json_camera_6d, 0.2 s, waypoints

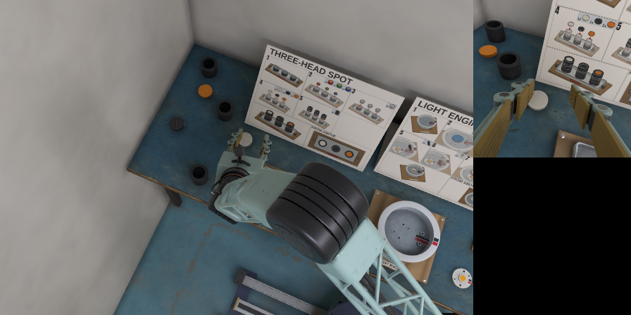R 49 -57 1426, 20 -51 84, 97 22 -10, 70. Base. Camera 1412, 1 -32 -95
{"arm": {"position": [0.049, -0.057, 1.426], "rotation": [0.134, -0.832, -0.538, 0.970, 0.221, -0.100], "gripper": 0.070}, "base": [0.000, 0.000, 0.000]}

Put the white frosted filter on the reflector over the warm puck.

{"arm": {"position": [0.027, -0.064, 1.463], "rotation": [0.107, -0.805, -0.584, 0.985, 0.167, -0.050], "gripper": 0.070}, "base": [0.000, 0.000, 0.000]}
